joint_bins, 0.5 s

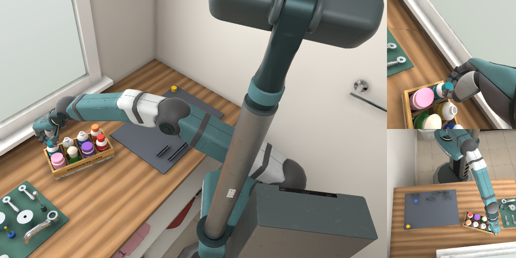R joints -75 67 48 28 0, 247 755 116, 0 0 -100, 26 97 0, 18, tips 15 29 124, 23 62 125, 6 62 125. Torso joints 656. Base. Camera -402 282 1013, 67 -3 -75, 8 -99 11

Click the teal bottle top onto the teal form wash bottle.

128 127 133 120 127 8 128 128 128 128 128 128 128 128 128 128 128 128 128
